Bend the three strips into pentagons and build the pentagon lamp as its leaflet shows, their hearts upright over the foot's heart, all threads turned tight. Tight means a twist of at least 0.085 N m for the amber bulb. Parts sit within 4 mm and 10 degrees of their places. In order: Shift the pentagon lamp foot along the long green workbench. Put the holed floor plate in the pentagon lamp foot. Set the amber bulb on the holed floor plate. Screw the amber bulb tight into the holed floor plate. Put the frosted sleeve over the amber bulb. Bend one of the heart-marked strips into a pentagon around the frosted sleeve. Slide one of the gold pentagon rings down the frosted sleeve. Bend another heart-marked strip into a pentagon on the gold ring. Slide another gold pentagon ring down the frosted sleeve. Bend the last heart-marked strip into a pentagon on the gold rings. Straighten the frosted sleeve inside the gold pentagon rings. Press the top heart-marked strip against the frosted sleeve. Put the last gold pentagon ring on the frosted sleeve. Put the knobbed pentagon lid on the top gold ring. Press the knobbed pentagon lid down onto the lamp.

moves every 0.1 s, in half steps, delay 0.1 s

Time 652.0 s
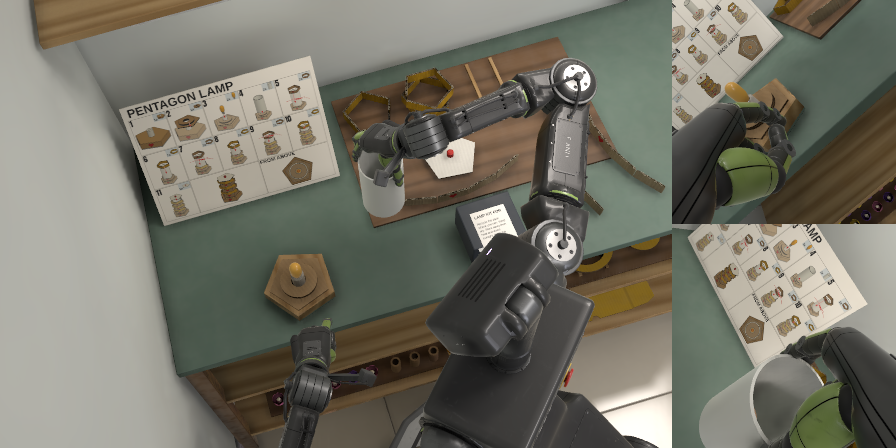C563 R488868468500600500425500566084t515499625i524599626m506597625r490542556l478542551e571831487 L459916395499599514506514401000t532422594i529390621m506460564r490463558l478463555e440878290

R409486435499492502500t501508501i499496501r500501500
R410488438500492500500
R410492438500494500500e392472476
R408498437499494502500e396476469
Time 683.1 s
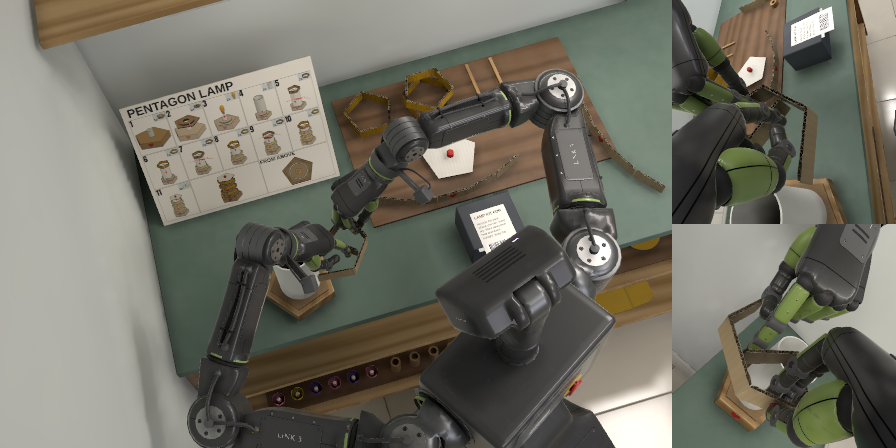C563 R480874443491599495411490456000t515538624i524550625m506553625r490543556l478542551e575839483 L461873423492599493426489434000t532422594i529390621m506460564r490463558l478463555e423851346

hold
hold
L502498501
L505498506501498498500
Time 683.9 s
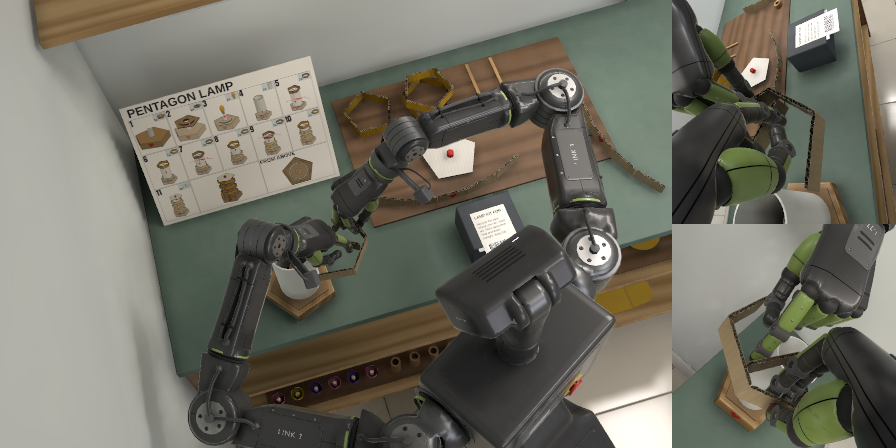C563 R480874443491599495411490456000t515537624i524550625m506553625r490543556l478542551e575838483 L462873425493600494426490434000t532422594i529391622m506460564r490463558l478463555e424850348

L501498498
L500498494i499498499
hold
hold
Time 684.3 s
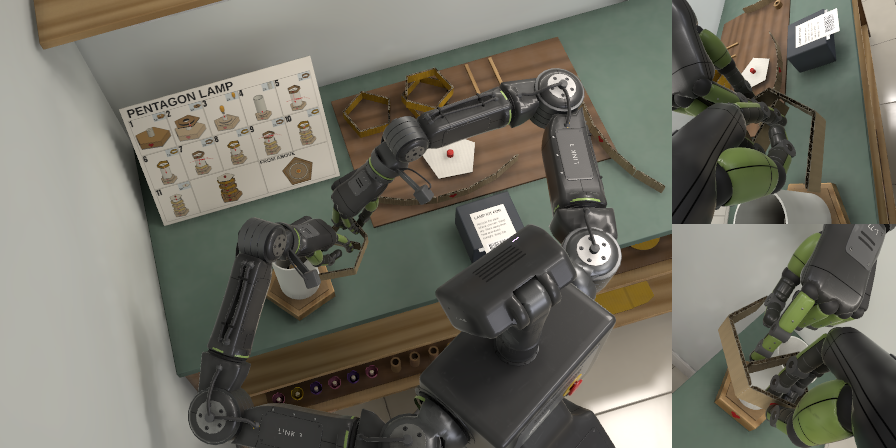C563 R480874443491599495411490456000t515537624i524550625m506553625r490543556l478542551e575838483 L462873424493600494426490434000t532422594i529390621m506460564r490463558l478463555e424850347

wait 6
Rt505518493 Li499500500
hold
hold
hold
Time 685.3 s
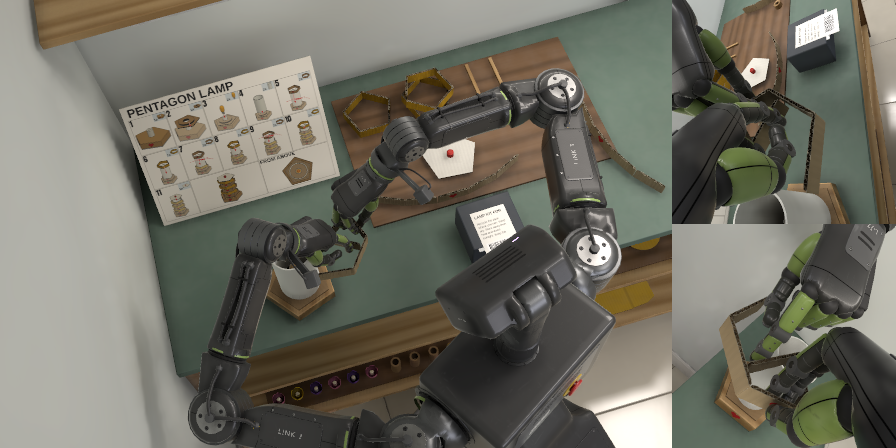C563 R480874443491599495411490456000t515538624i524550625m506553625r490543556l478542551e575838483 L462873424493600494426490434000t532422594i529390622m506460564r490463558l478463555e424850347

Li500499500
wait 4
Li500499500
hold
hold
Li500498499
hold
Li500497499
Li500498499
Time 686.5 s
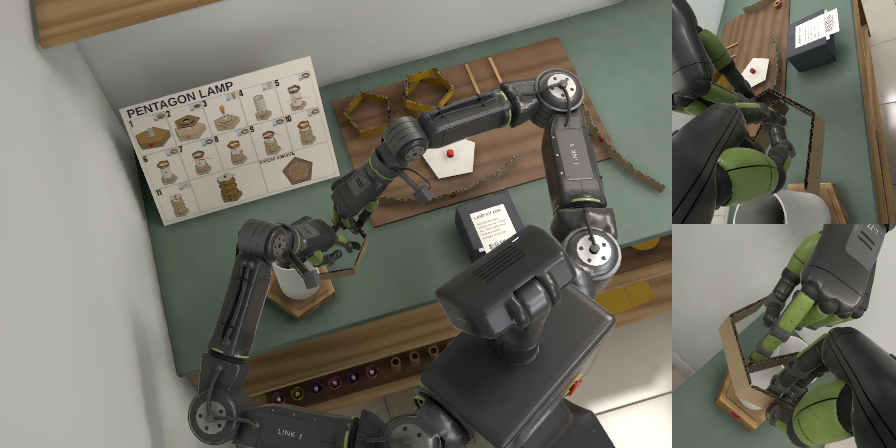C563 R480874443491599495411490456000t515538624i524550625m506553625r490543556l478542551e575838483 L462873424493600494426490434000t532422594i529390622m506460564r490463558l478463555e424850347

hold
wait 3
Li499499499
hold
hold
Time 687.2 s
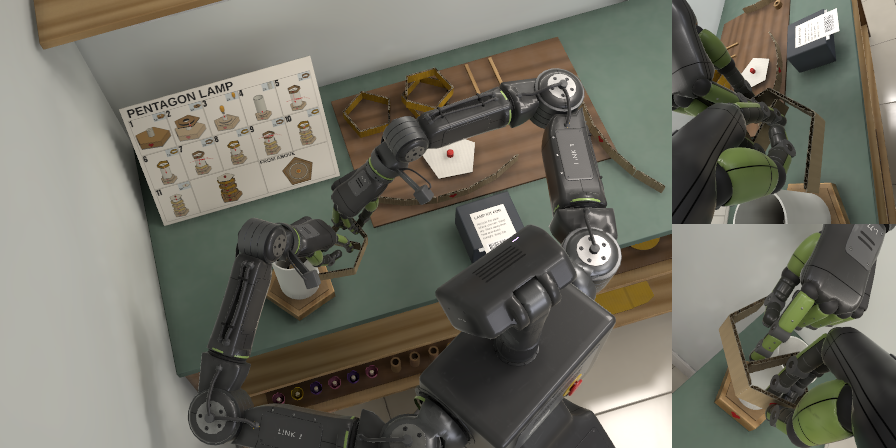C563 R480874443491599495411490456000t515538624i524550625m506553625r490543556l478542551e575838483 L462873424493600494426490434000t532422594i529390621m506460564r490463558l478463555e424850347

hold
Li500499500
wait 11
Li499498500
hold
hold
Li500497499
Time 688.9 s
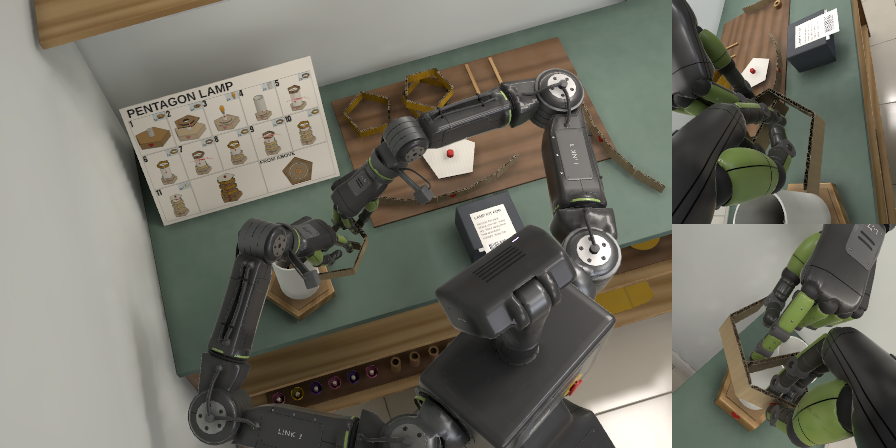C563 R480874443491599495411490456000t515538624i524550625m506553625r490543556l478542551e575838483 L462873424493600494426490434000t532422594i529390622m506460564r490463558l478463555e424850347

Li500499499
hold
Li500499499
Li500498499
L501496498
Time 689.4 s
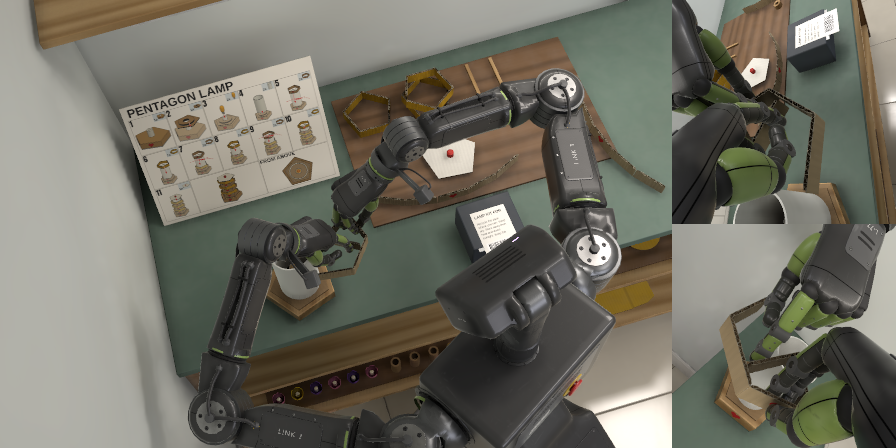C563 R480874443491599495411490456000t515538624i524550625m506553625r490543556l478542551e575838483 L462873424493600494426490434000t532422594i529390621m506460564r490463558l478463555e424850347

L499490498498500499500
L493482496
L488474492
L477466485499500502500i500501500
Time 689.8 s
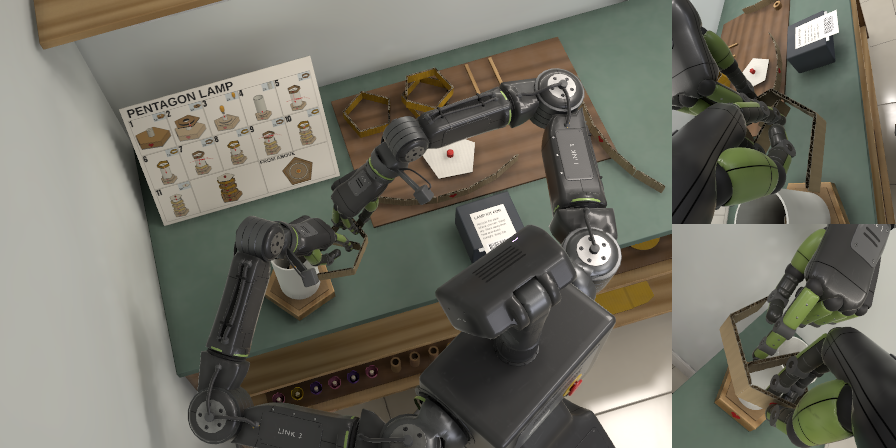C563 R480874443491599495411490456000t515538624i524550625m506553625r490543556l478542551e575838483 L461870424493599493426490434000t532422594i529389621m506460564r490463558l478463555e424849347

L458458473496500505500
L446458465493500508500i500501501
L462470474
L489488488
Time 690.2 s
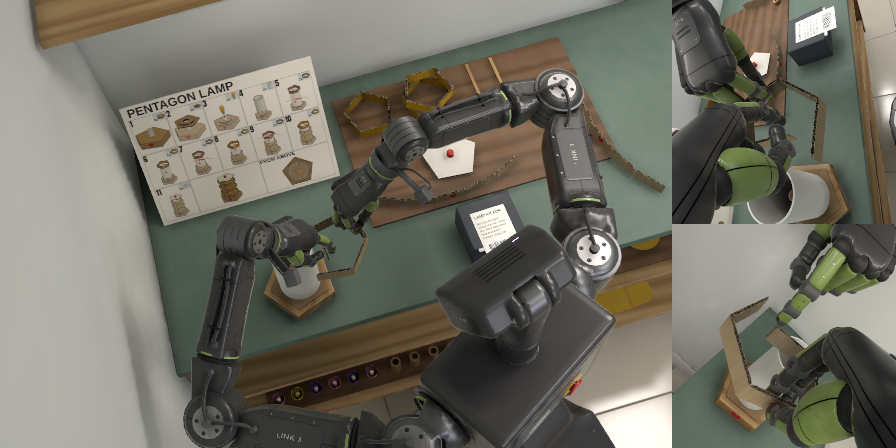C563 R480874442491599495411490456000t516538624i524550625m506553625r490543556l478542551e575838483 L452862418489599490426485434000t532422594i529389621m506460564r490463558l478463555e423844344

L499498498i500501500
hold
hold
hold
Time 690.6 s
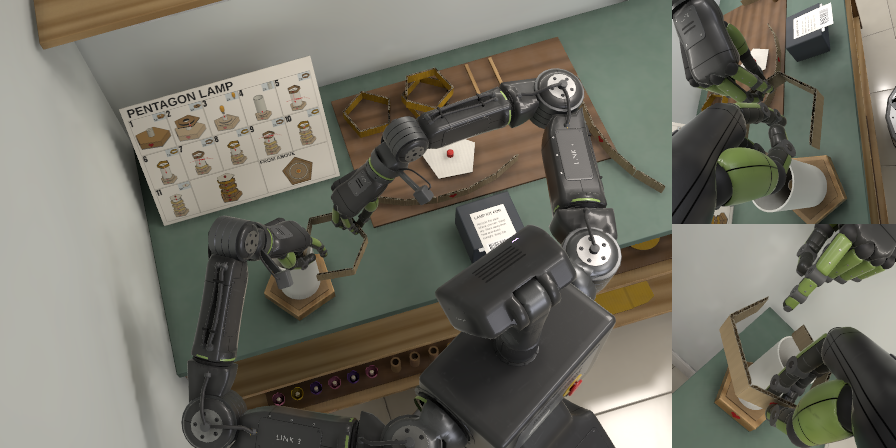C563 R480874443491599495411490456000t516538624i524550625m506553625r490543556l478542551e575838483 L451862418489599490426485434000t532422594i529390621m506460564r490463558l478463555e423844344

L502500499
L504500499
hold
Rt504518493i496491496
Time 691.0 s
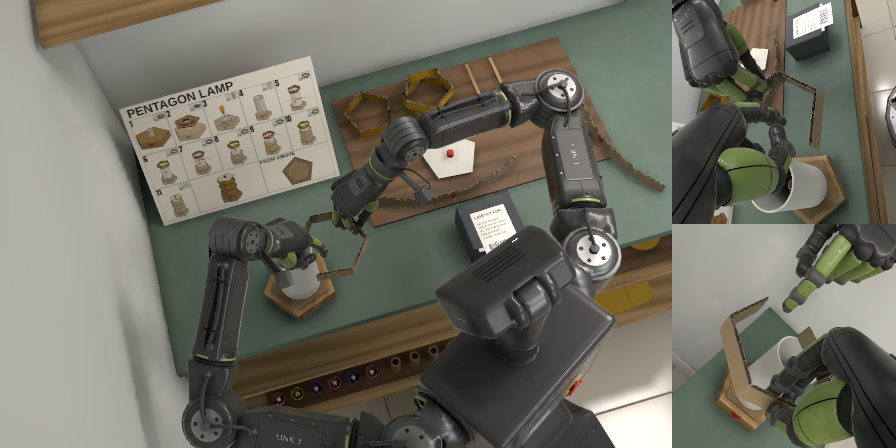C563 R480874442491599495411490456000t516538624i524550625m506553625r490543556l478542551e575838483 L451862418489599490426485434000t532422594i529390621m506460564r490463558l478463555e423844344

hold
hold
hold
Lt500508510i499500501m500501506
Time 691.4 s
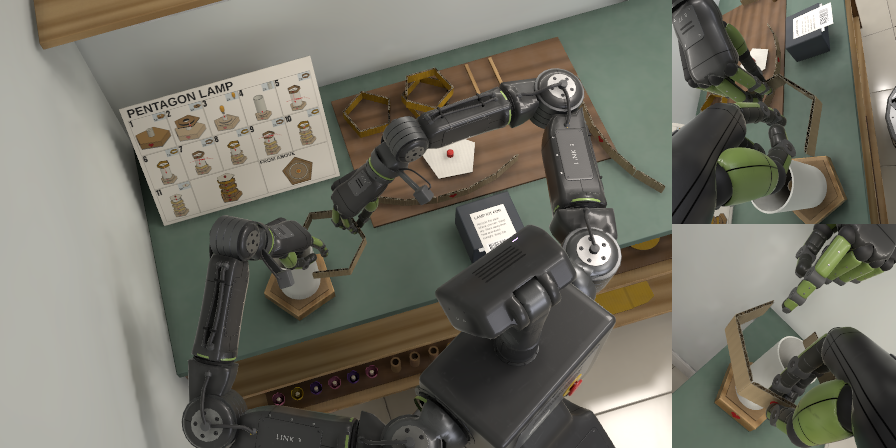C563 R480874443491599495411490456000t515538624i522552626m506553625r490543556l478542551e575838483 L451862418489599490426485434000t532422594i529390621m506460564r490463558l478463555e423844344

Lt497531526i497502502m499498528r500499501
Lt491559531i496505503m500471554r500499503l501500501
Lt487572521i496504502m501447553r500498506l501499503
Lt486560506m501438533
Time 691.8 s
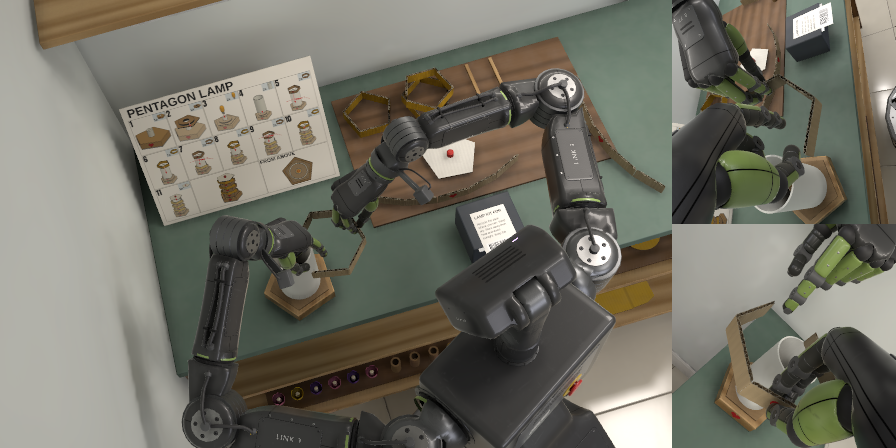C563 R480874443491599495411490456000t515538624i522552626m506553625r490543556l478542551e575838483 L451862418489599490426485434025t528461623i525393624m505450606r490462560l478463555e423844344

Lt490538497m501458509l501500502
Lt494518496m500479500l500500501
Rt503517493i499490496 Lt498508498r500499502l500500501
hold
